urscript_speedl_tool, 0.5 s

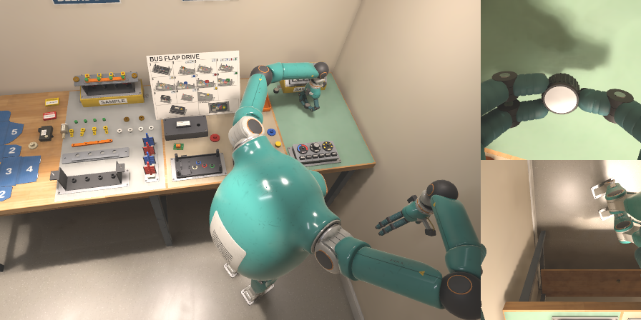R 619 972 408, 0 100 0, -97 0 -24, 126, tips 0 -75 146, 12 74 147, -12 74 147. L 434 1170 1119, -1 100 0, 55 0 -84, 21, tips 0 21 129, 12 -17 131, -12 -17 131. Base. Camera 1217, 7 83 55, 100 -8 0

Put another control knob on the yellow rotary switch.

speedl(in_tool([0.000, 0.000, 0.000, 0.00, 0.00, 0.00]), a=5) # right
rq_move(0) # right
set_thumb([0.000, 0.000, 0.000]) # right
set_index([0.000, 0.000, 0.000]) # right
set_middle([0.000, 0.000, 0.000]) # right
speedl(in_tool([-0.060, 0.200, -0.042, 0.02, 0.02, 0.00]), a=5) # left
rq_move(242) # left
set_thumb([0.000, 0.000, 0.000]) # left
set_index([0.000, 0.000, 0.000]) # left
set_middle([0.000, 0.000, 0.000]) # left
set_base([0.000, 0.000, 0.000])
